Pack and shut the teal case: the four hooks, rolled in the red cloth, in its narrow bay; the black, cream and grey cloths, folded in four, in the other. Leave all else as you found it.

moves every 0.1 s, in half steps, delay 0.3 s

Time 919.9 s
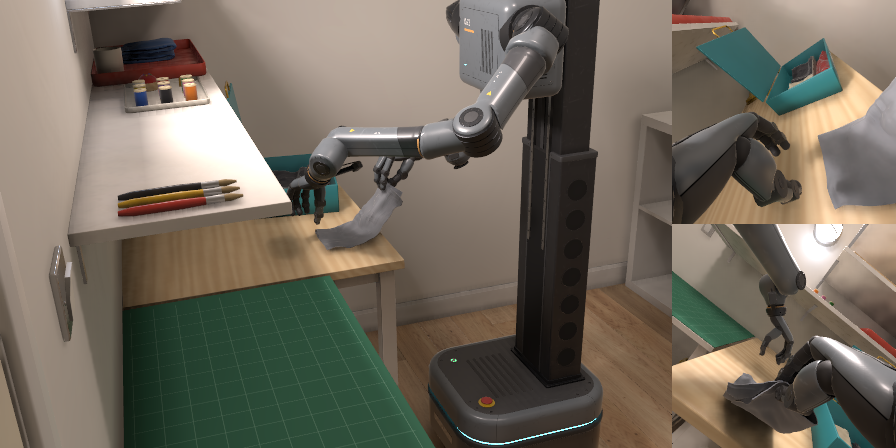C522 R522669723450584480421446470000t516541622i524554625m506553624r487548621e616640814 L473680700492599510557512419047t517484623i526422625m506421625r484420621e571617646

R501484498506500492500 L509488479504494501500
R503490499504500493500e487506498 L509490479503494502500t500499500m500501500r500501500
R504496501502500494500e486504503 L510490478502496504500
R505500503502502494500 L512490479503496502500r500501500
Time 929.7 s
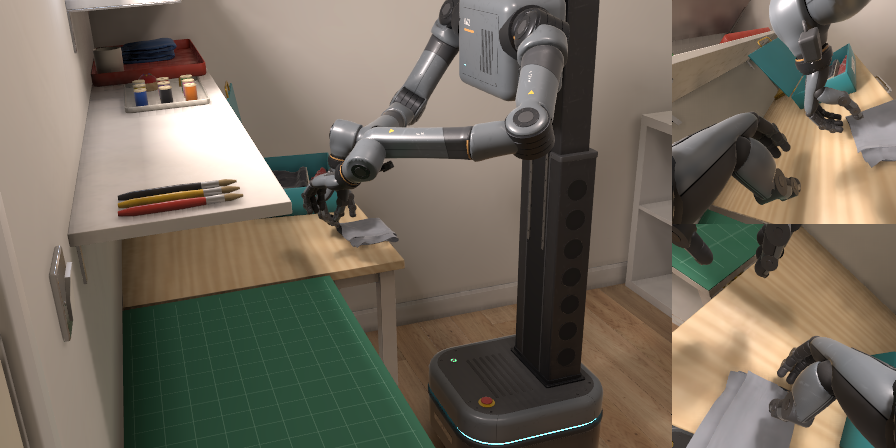C522 R494687714536593507408536483034t516522623i526572624m506572624r485572621e545637794 L485671677481597518569526432041t517482624i526425625m506425624r485424621e594614630

R517478504495494526500
R517486504496494521500
R511494502497498512500
R503498499499500504500
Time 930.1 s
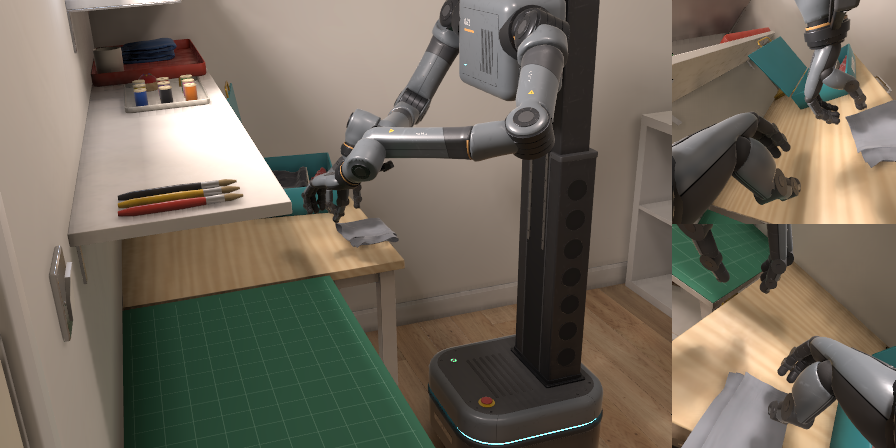C522 R496681715518598504404518478039t516519623i526574624m506574624r485574621e549639801 L485670677481597518569526432041t517482624i526425625m506425624r485424621e594614630

hold
hold
R508502503497498508500i500501500m500501500r500501500
R516502506495496518500t500498500i500502500m500502500r500502500
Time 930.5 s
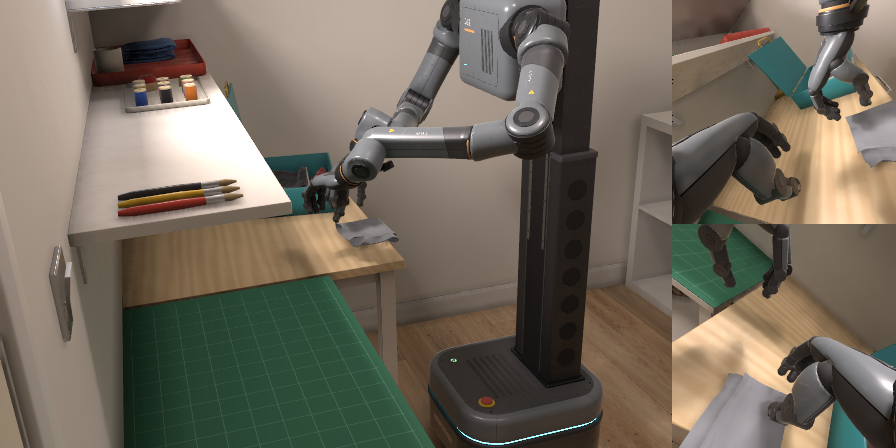C522 R498679715510600502403510477040t516518623i526574624m506575624r485575621e551640805 L485670677481597518569526432041t517482624i526425625m506425624r485424621e594614630

R519500508493496522500
R518500505493496522500i500502500m500502500r500502500
R518504505494496523500
R520504506493496524500t501498500i500502500m500502500r500502500
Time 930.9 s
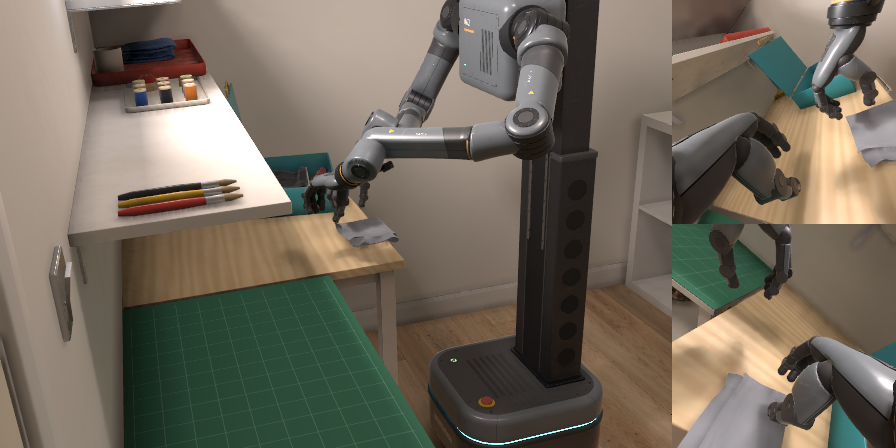C522 R499680716501600500403501475042t516517623i526576624m506576625r485576621e553640807 L485671677481597518569526432041t517482624i526425625m506425624r485424621e594614630

R522504507492496523500m500501500
R522504507492496523500t500498500i500502500m500501500r500502500
R522504507493496524500m500501500e515496527
R523504506494496523500t500498500i500502500m500502500r500502500
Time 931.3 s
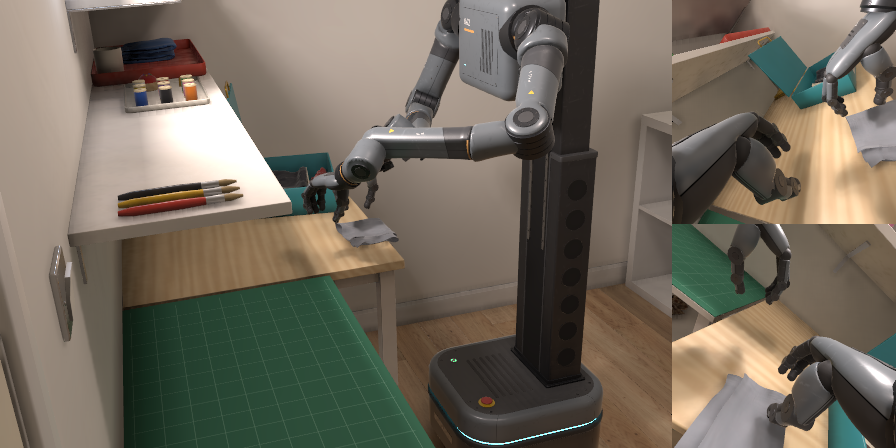C522 R503680717483598494406482472046t517516623i526578624m506578625r485578621e558641814 L485671677481597518569526432041t517482624i526425625m506425624r485424621e594614630

R522504507493496522500r500501500
R522504507493496522500t500498500m500502500r500501500
R522504507494496520500r500501500
R522504507494498520500t500498500i500502500r500502500
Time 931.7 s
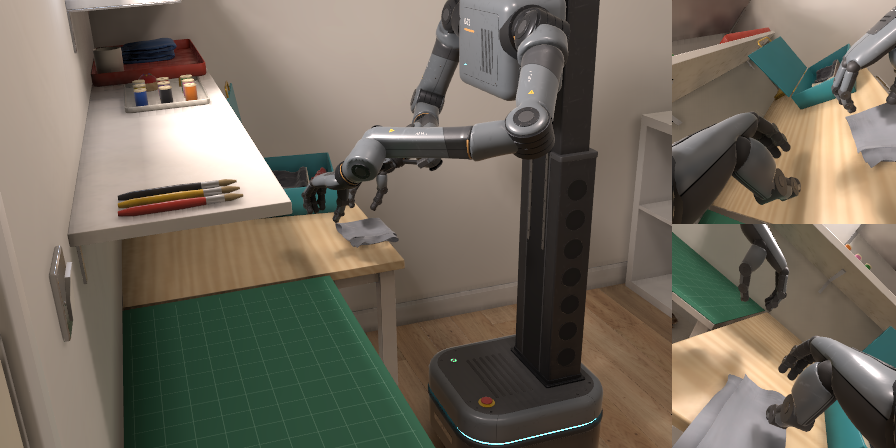C522 R508681718466593489411465471049t517514623i527580624m506580625r484580621e562641819 L485670677481597518569526432041t517482624i526425625m506425624r485424621e594614630

R522506507493498522500m500501500
R524506507491498521500t500498500m500502500r500502500
R526508508492498519500
R526508508493498522500t500498500i500502500m500502500r500502500
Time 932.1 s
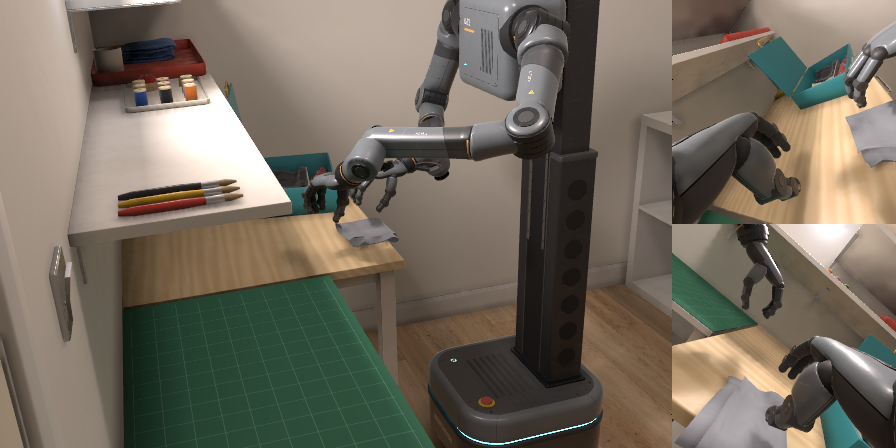C522 R512681720452586483419449471052t517512623i527581624m506581625r484581621e566640824 L485670677481597518569526432041t517482624i526425625m506425624r485424621e594614630

R528510509493498522500r500501500
R529510510491498521500r500502500
R529510510491498521500t500499500m500501500r500501500
R528510509494498520500t500498500i500502500m500502500r500502500
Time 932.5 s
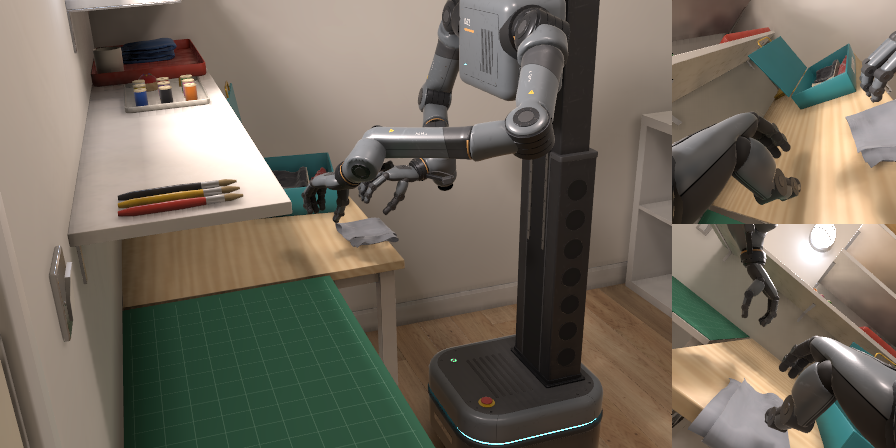C522 R518683721439576477429435473056t517510623i527583624m506583625r484583621e569640826 L485670677481597518569526432041t517482624i526425625m506425624r485424621e594614630

R526510508495498518500
R523510508493498517500t500498500m500502500
R522510507493498514500r500501500
R520508506494500513500t500498500i500502500m500502500r500502500
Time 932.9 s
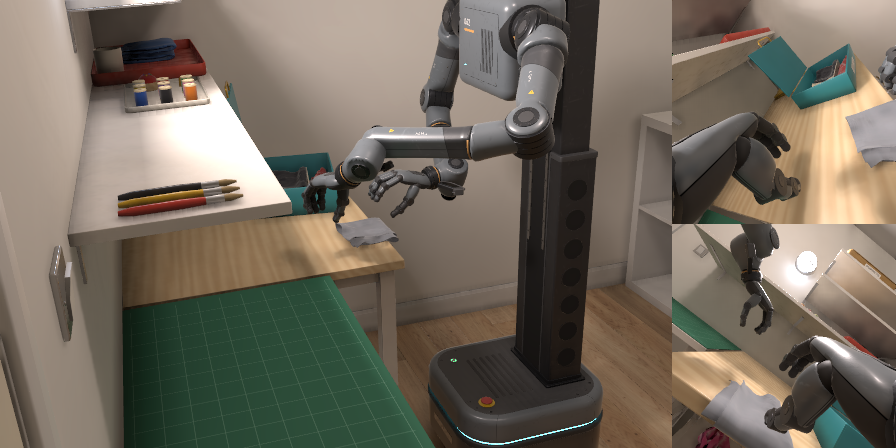C522 R524685723429565472440424476059t517509623i527584624m506585624r484585621e570640826 L485670677481597518569526432041t517482624i526425625m506425624r485424621e594614630

R517506504496500509500m500501500
R514506504497498508500
hold
hold
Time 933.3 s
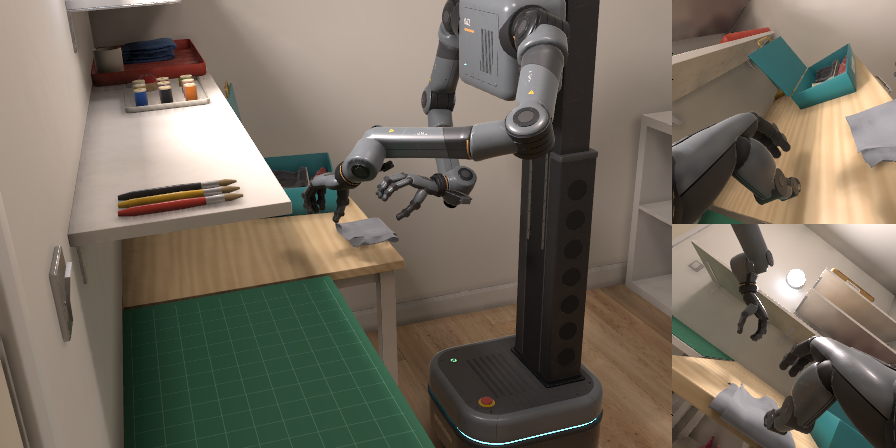C522 R528687725422555469449417480063t516507623i527586624m506587624r484587621e571641824 L485670677481597518569526432041t517482624i526425625m506425624r485424621e594614630

hold
hold
R500508500500502500500
R500516500
R500524500500502500500
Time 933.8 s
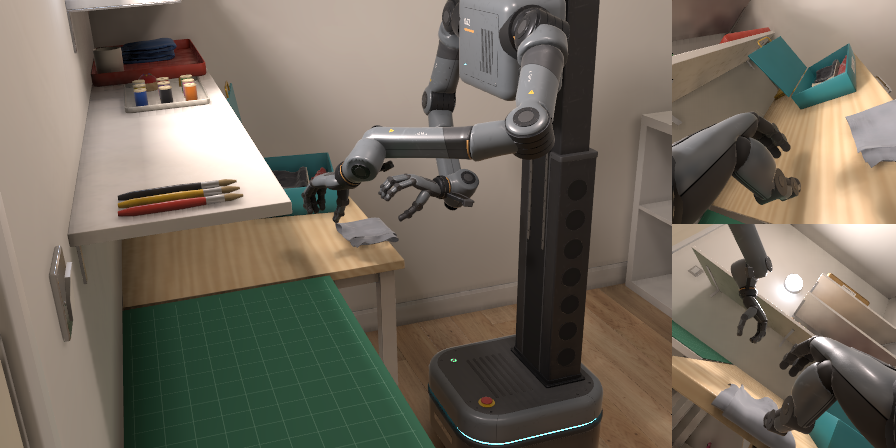C522 R529687725421553468451415480064t516507623i527587624m506587624r484587621e572641824 L485670677481597518569526432041t517482624i526425625m506425624r485424621e594614630

R502528501
R502530501500502500500
R500532500
R500530500500502500500
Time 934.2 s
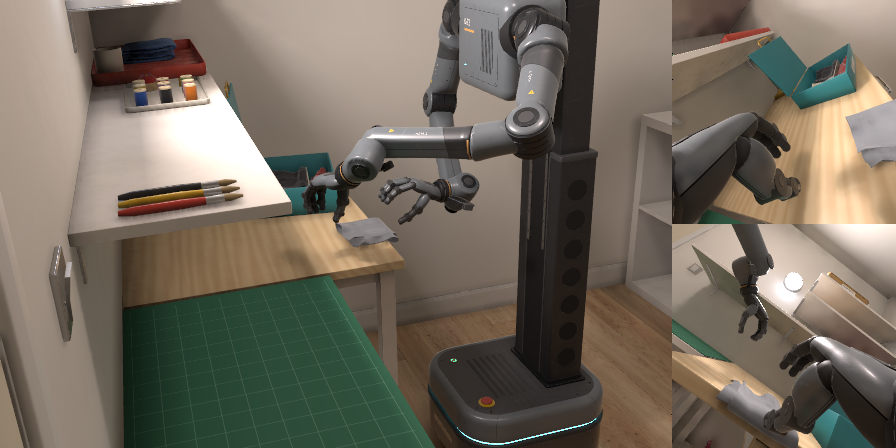C522 R529690725421553469451415481064t516507623i527587624m506587624r484587621e572642822 L485670677481597518569526432041t517482624i526425625m506425624r485424621e594614630

R500526500500504500500
R502520501
R500516500
R496510499
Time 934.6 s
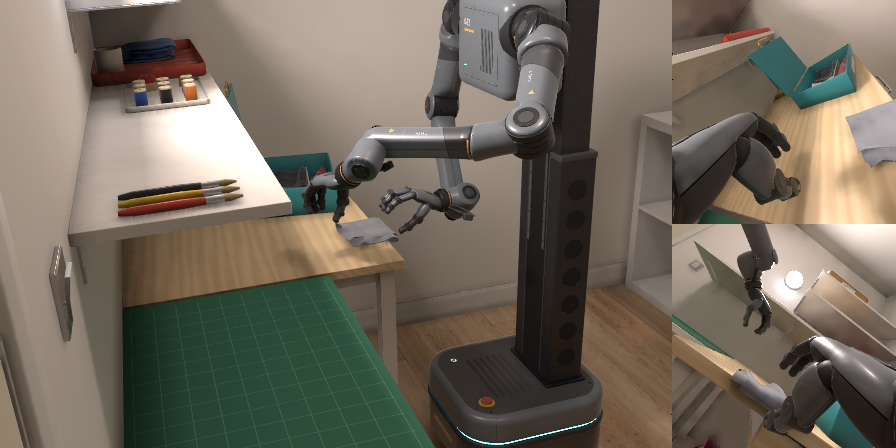C522 R529697725420553470451415482064t516507623i527587624m506587624r484587621e573644818 L485670677481597518569526432041t517482624i526425625m506425624r485424621e594614630

R491504496
R483504493
R476504493
R474502492
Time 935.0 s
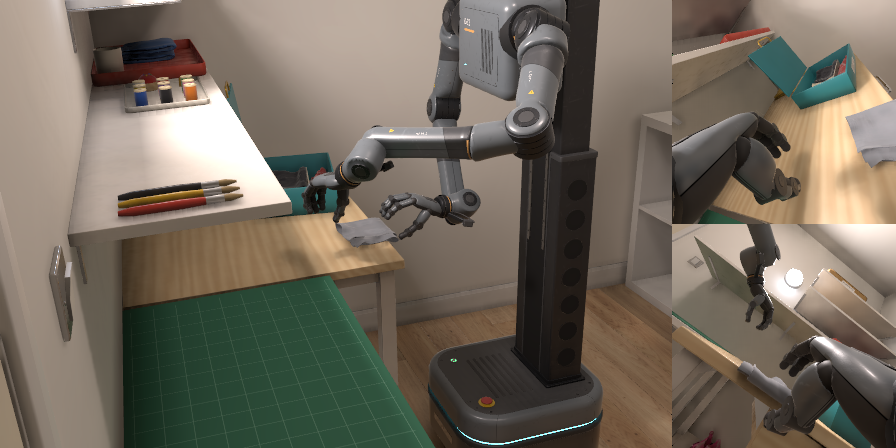C522 R529701725420553471450415483064t516507623i527587624m506587624r484587621e574645815 L485670677481597518569526432041t517482624i526425625m506425624r485424621e594614630

R472502491
R472502491
R476500493
R482500495
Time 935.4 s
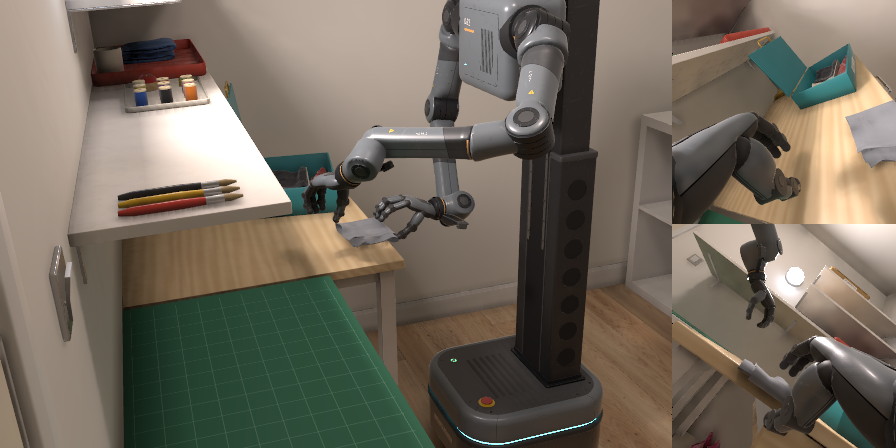C522 R524702723420553471450415483064t516507623i527587624m506587624r484587621e572645813 L485670677481597518569526432041t517482624i526425625m506425624r485424621e594614630

R488500497
R494500498
hold
hold
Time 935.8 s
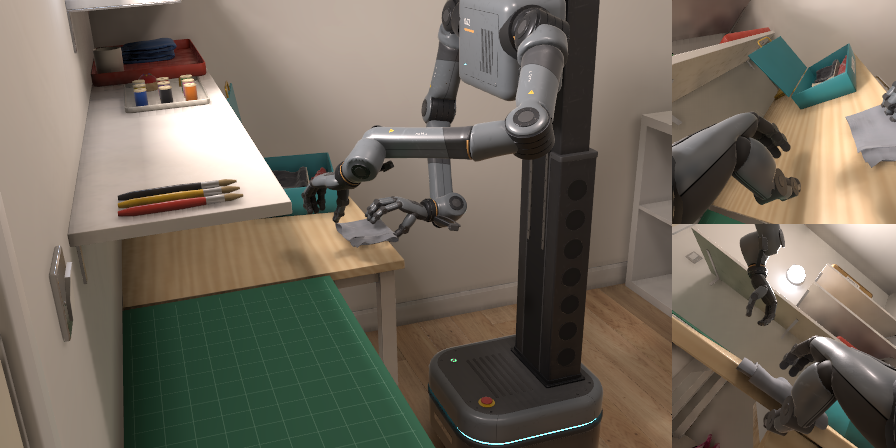C522 R519702722420553471450415482064t516507623i527587624m506587624r484587621e570645811 L485670677481597518569526432041t517482624i526425625m506425624r485424621e594614630

Rt500503500i500497500m500497500r500498500
Rt500505500i500496500m500499500r500497500
Rt500503500m500498500r500498500
R503498499t500502500r500496500
R504496501t501508500i500495500m500497500r501494500
R503496502t500502500i500497500m500498500r500498500
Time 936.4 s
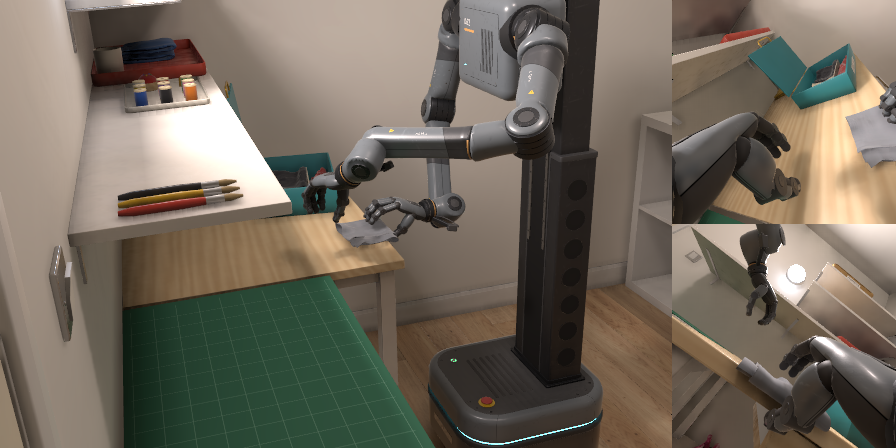C522 R518702722420553471450415482060t517509623i527585624m506585624r484586621e570645811 L485670677481597518569526432041t517482624i526425625m506425624r485424621e594614630

R503498502t500504500i499495500m500495500r500495500
R504498501t500503500i500496500m500495500r500495500
R506496502i500495500m500495500
Rt500504500i500496500m500495500r500495500
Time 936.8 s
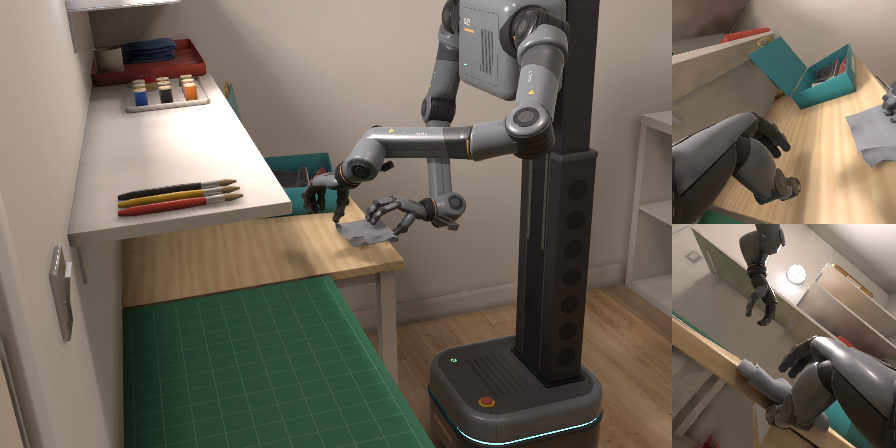C522 R519701722420553471450415482051t517514623i527580624m506583625r484581621e570645812 L485670677481597518569526432041t517482624i526425625m506425624r485424621e594614630

R503498502t500503500i500496500m500495500r500495500
R503500502t500504500i500496500m500495500r500495500
R504500501i500496500m500495500r501494500
R504500501t500504500i500496500m500495500
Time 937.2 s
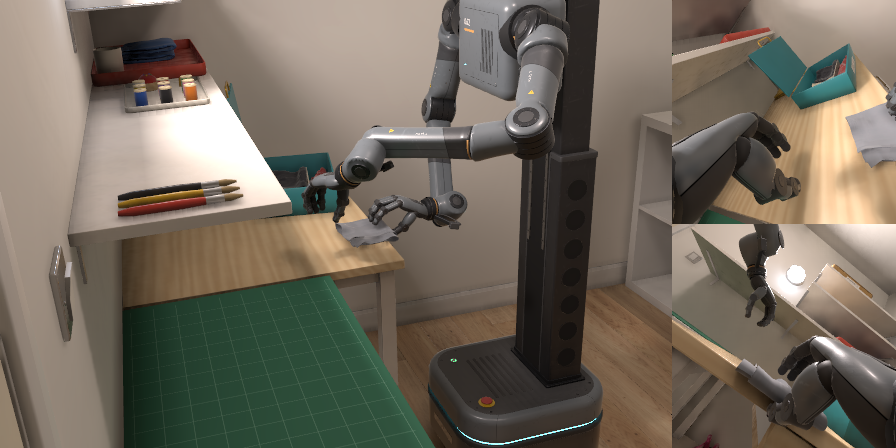C522 R519701722420553471450415482043t517517623i526575624m506577625r485576621e570645812 L485670677481597518569526432041t517482624i526425625m506425624r485424621e594614630

R504500501t500504500i500497500m500495500r500495500
R503502502t500504500i500497500m500495500e493500500
R503502502t500504500i500497500m500495500r500495500
R503502502t500504500i500497500m500495500
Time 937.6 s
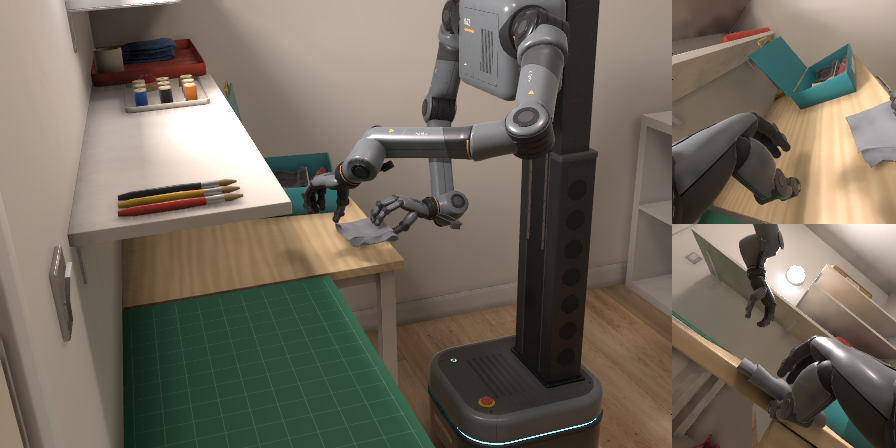C522 R520701722420553471450415482033t517521623i526570624m506571625r485569621e571645813 L485670677481597518569526432041t517482624i526425625m506425624r485424621e594614630

R504502501t500504500i500497500m500495500r500495500
R504502501t500504500i500497500m500496500
R504502501t500504500i500497500m500495500r500495500
R503502502t500504500i500497500m500496500
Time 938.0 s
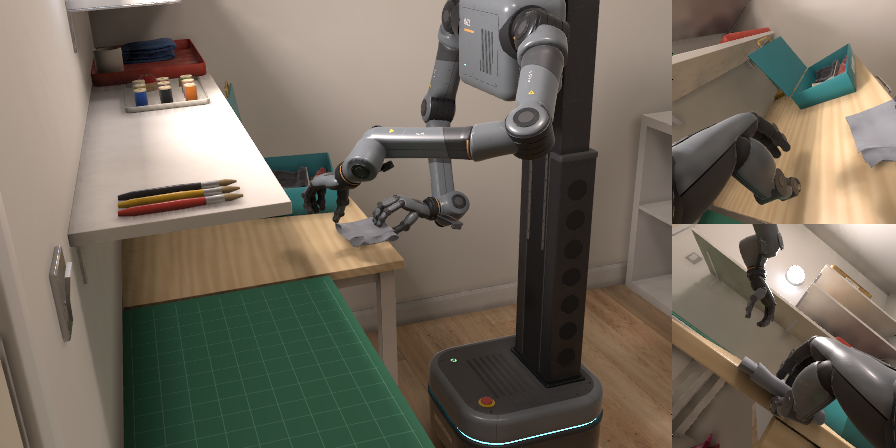C522 R521701723420553471450415483024t517526624i525567624m506565625r486564621e570645813 L485670677481597518569526432041t517482624i526425625m506425624r485424621e594614630

Rt500505500i500497500
R502500501t499505500i500497500
Rt499505500i500496500m500497500r500497500
Rt500505500m500495500r501494500
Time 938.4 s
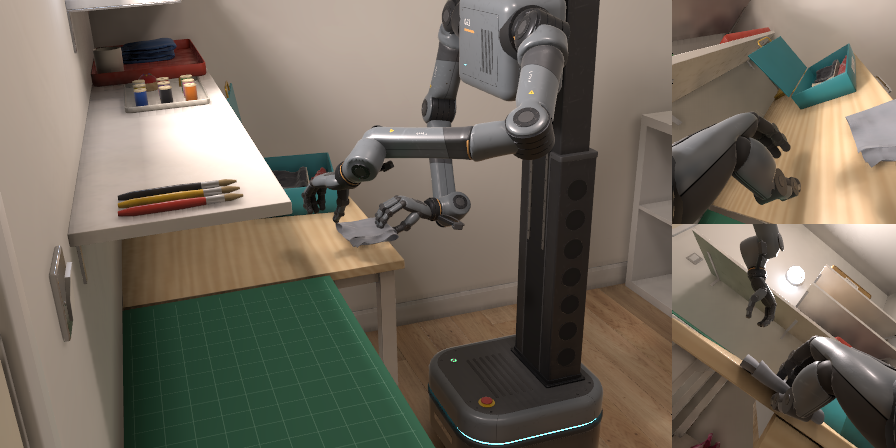C522 R522702723420553471450415482014t517530624i525563624m506559625r486558621e570645813 L485670677481597518569526432041t517482624i526425625m506425624r485424621e594614630

Rt500505500i500496500m500495500
Rt500505500i500496500m500494500r501494499
Rt500506499i500496500m500493499r500494499
Rt500507499i500495500m500492499
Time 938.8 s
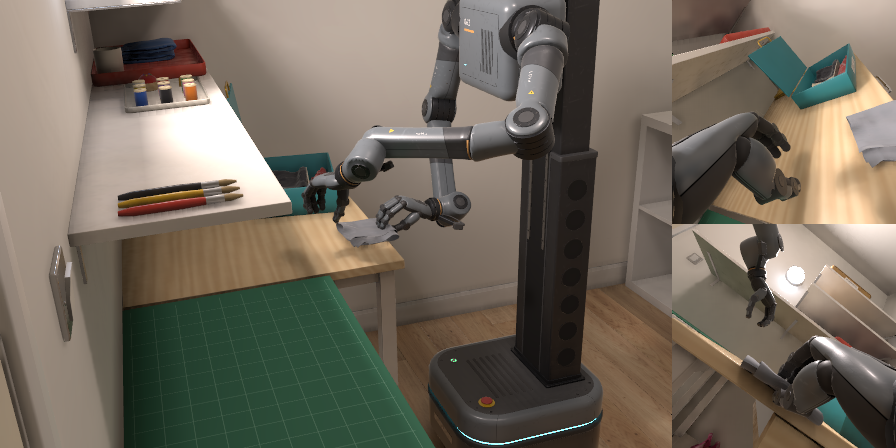C522 R522702723420553471450415482005t517536624i525559624m506556625r487555621e570645813 L485670677481597518569526432041t517482624i526425625m506425624r485424621e594614630

Rt500503499i499494500m500497498
Ri499493500
Ri499492499r500499500
Rt502515496i499493497m500493497
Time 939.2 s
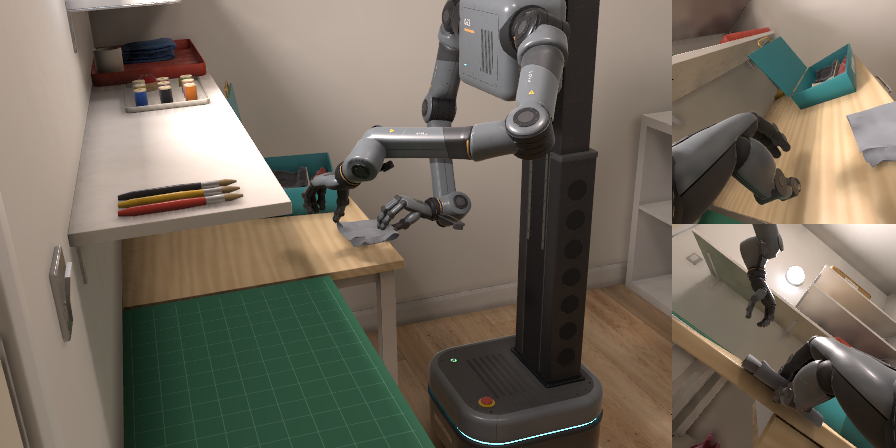C522 R522702723420553471450415483002t516536625i524556625m506554627r487549621e570645813 L485670677481597518569526432041t517482624i526425625m506425624r485424621e594614630

Rt503525491i499489494m500490496
Rt504533486i499484492m500488494
Rm500487494
hold
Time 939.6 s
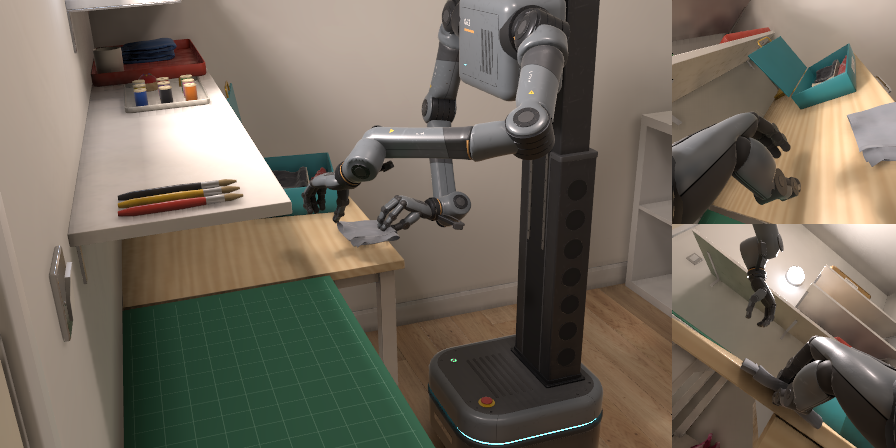C522 R522702723420553471450415482002t516535625i524553626m506553626r487548621e570645813 L485670677481597518569526432041t517482624i526425625m506425624r485424621e594614630

Rt505530487
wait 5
R500498500502500497500
R500490500504500493500
R497484501504500491500
R496478499502502489500
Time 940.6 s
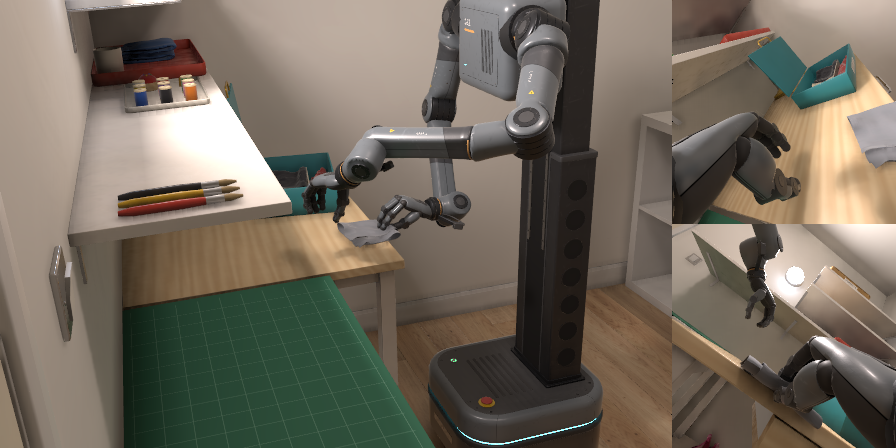C522 R522701723420552471451415483000t516538624i524553625m506554626r487548621e570645813 L485670677481597518569526432041t517482624i526425625m506425624r485424621e594614630

R494470498503502488500
R494466498504500486500
R493466500504500486500
R491464499503502488500
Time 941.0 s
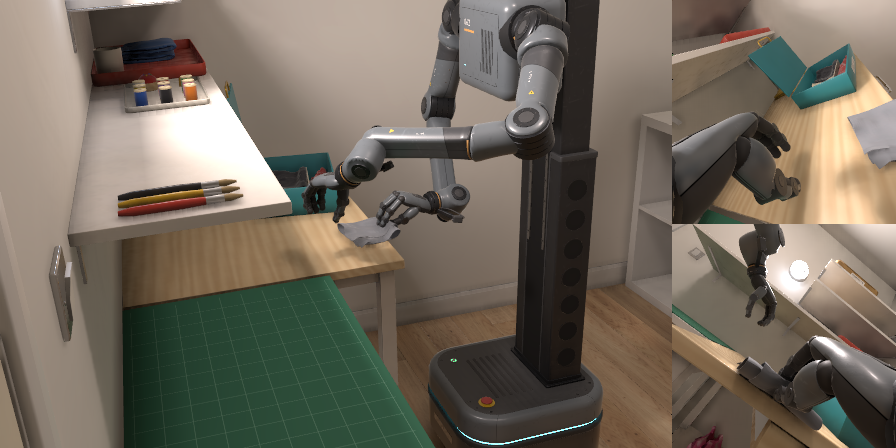C522 R522698723423558473445418481000t516538624i524553625m506554627r487548621e570644817 L485670677481597518569526432041t517482624i526425625m506425624r485424621e594614630

R491464499503502488500
R491466499506502487500
R491466499503502488500
R489464502503502488500
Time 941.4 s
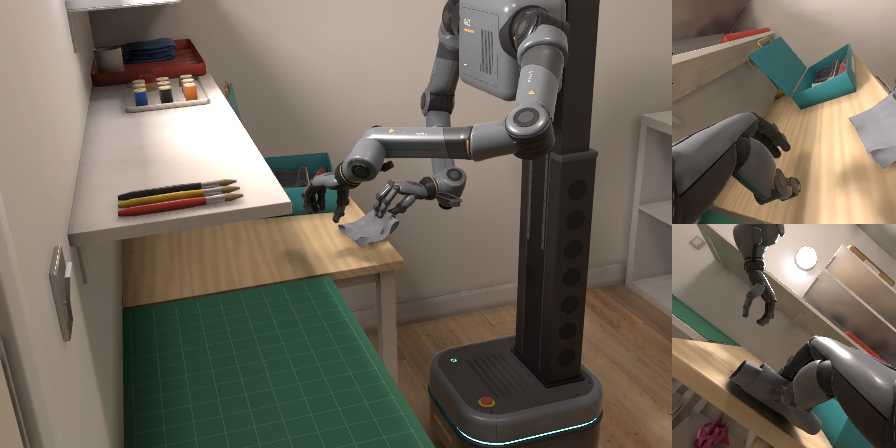C522 R520691723429566475437425479000t516538624i524553625m506554627r487548621e570642822 L485670677481597518569526432041t517482624i526425625m506425624r485424621e594614630

R487462506504504486500
R484460506504504486500
R483458508504504486500
R481456511504504486500e495492511
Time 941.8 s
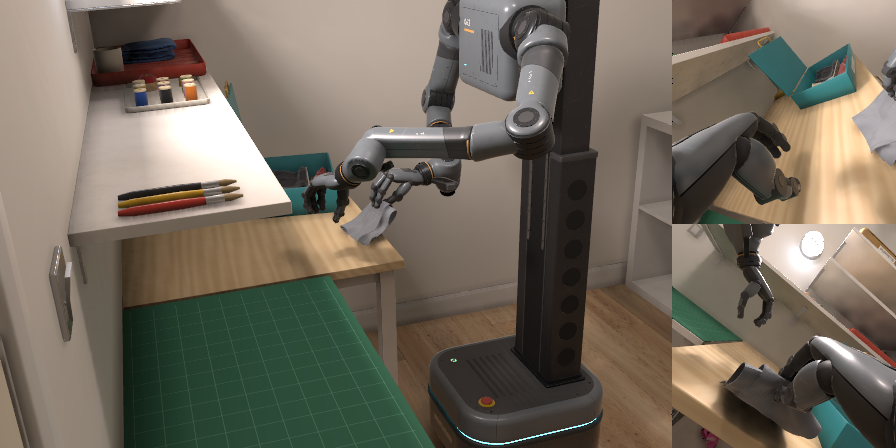C522 R518683723436574478430432477000t516538624i524553625m506554627r487548621e571641826 L485670677481597518569526432041t517482624i526425625m506425624r485424621e594614630

R479456513504504486500e492492509
R477456513504504486500e493494507
R476456515504504486500e491496506
R474458517504504486500
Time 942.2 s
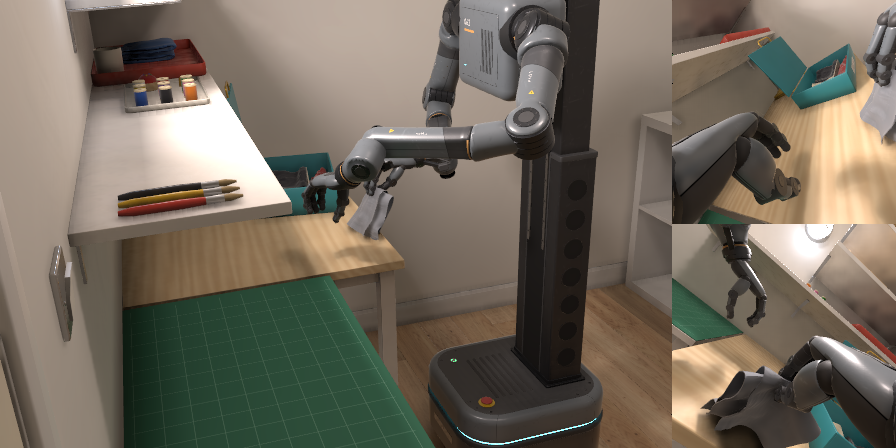C522 R515674725444581483422441477000t516538624i524553625m506554626r487548621e572639828 L485670677481597518569526432041t517482624i526425625m506425624r485424621e594614630

R473460518504504486500
R472462520503502488500
R474464521503502488500
R473468523502504489500
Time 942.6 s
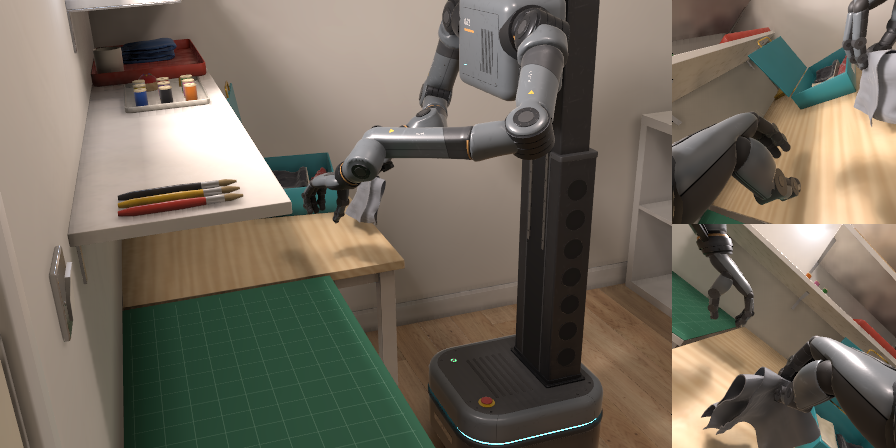C522 R510664729453587487416451477000t516538624i524553625m506554626r487548621e570638830 L485671677481597518569526432041t517482624i526425625m506425624r485424621e594614630

R471472522503502492500
R471478522503502492500
R469482525502504494500e482486512
R467484528
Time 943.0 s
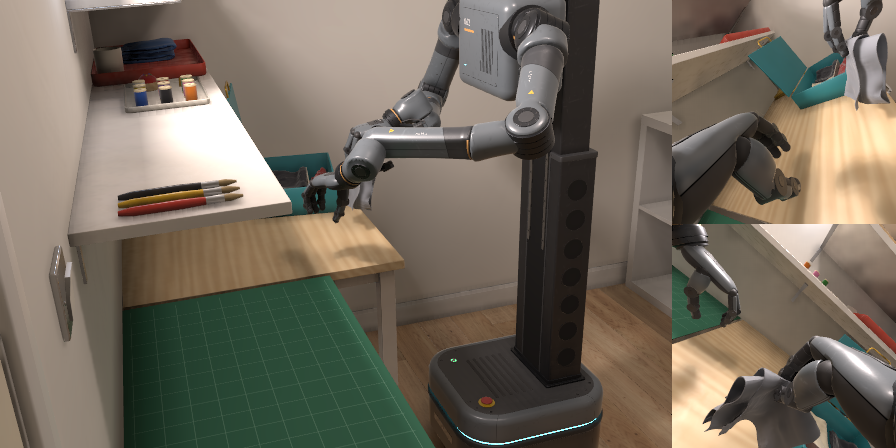C522 R504656733461591490411459478000t516538624i524553625m506554626r487548621e567637831 L485670677481597518569526432041t517482624i526425625m506425624r485424621e594614630

R464484536501504498500
R462486539501504496500
R458486544501504496500
R456486548
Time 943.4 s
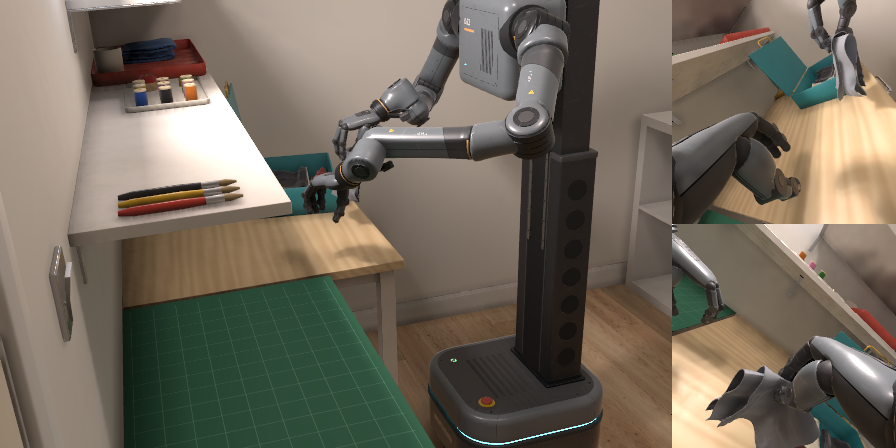C522 R497652739464593492409463479000t516538624i524553625m506554626r487548621e563634833 L485670677481597518569526432041t517482624i526425625m506425624r485424621e594614630

R455488549501502498500e493472532
R454490551501504498500e492472530
R453490553501504498500
R454492551
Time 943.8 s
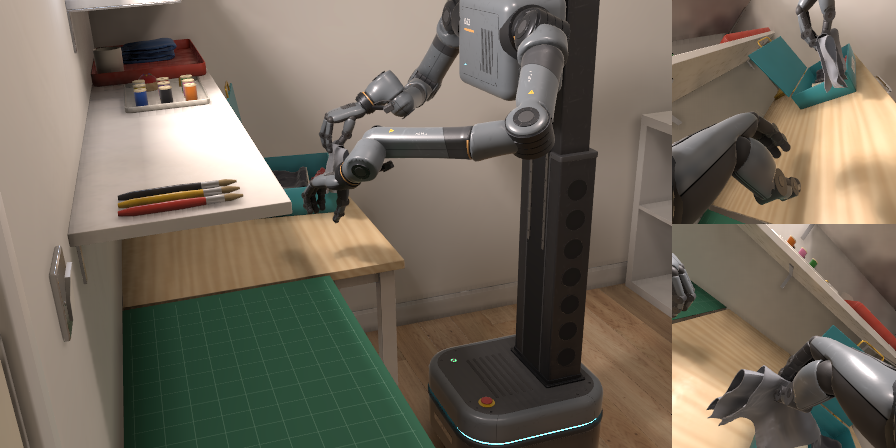C522 R488649748467594493408466481000t516538624i524553625m506554626r487548621e562630839 L485670677481597518569526432041t517482624i526425625m506425624r485424621e594614630

R456492548501502498500
R457492546499502497500
R457494543499502497500
R460498538
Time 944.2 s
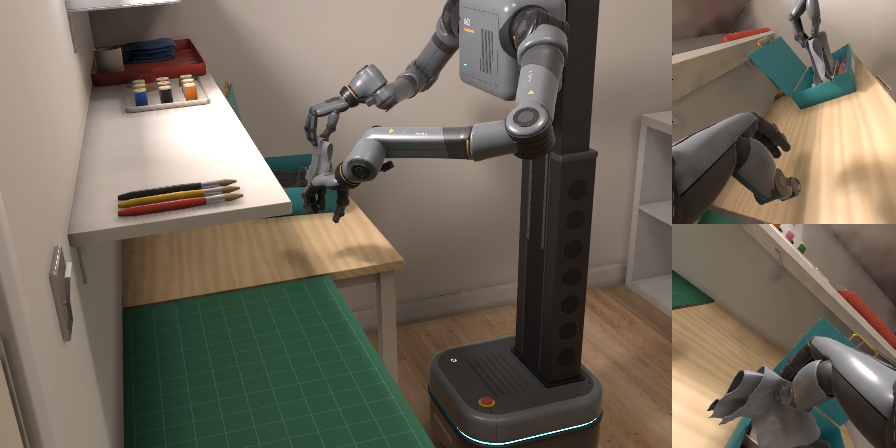C522 R477647760468595494407467482000t516538624i524553625m506554626r487548621e561624845 L485670677481597518569526432041t517482624i526425625m506425624r485424621e594614630

R459500535500504500500e492482512
R462502532501504503500
R462502532
R462504532
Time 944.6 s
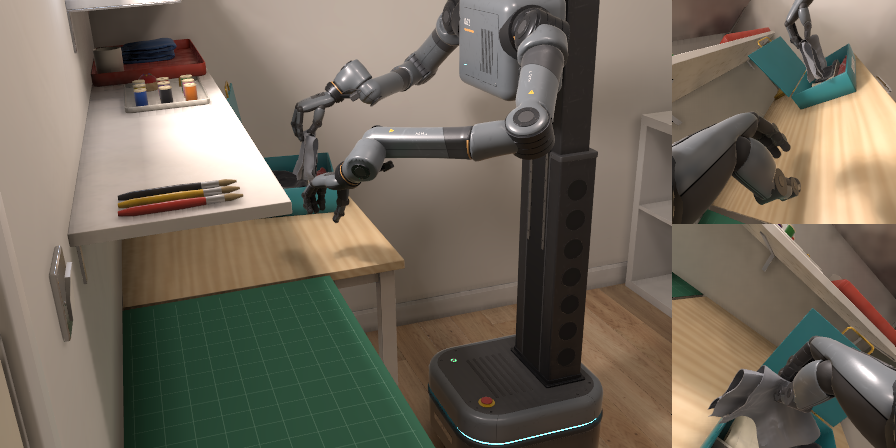C522 R468646769470595495406469483000t516538624i524553625m506554626r487548621e560619848 L485670677481597518569526432041t517482624i526425625m506425624r485424621e594614630

R463506530499502502500
R463506530498502503500
R465506527
R467508524501502503500
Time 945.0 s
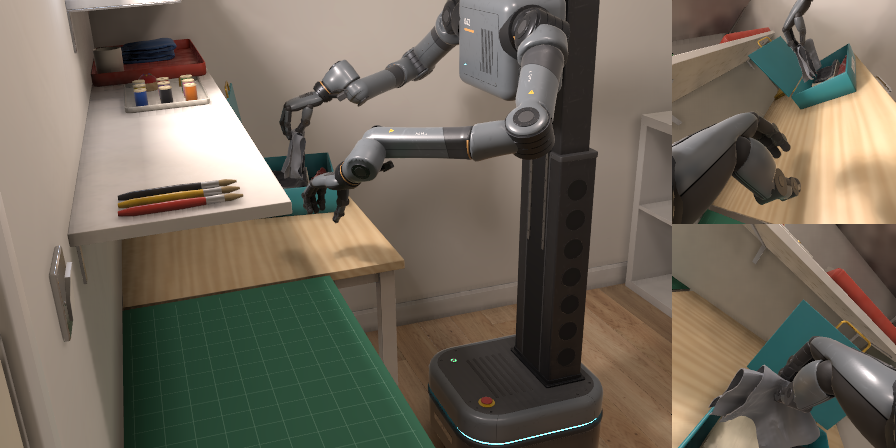C522 R459647776469595495406468485000t516538624i524553625m506554627r487548621e558616850 L485670677481597518569526432041t517482624i526425625m506425624r485424621e594614630

R470508523
R475506519
R480504515
R485504512
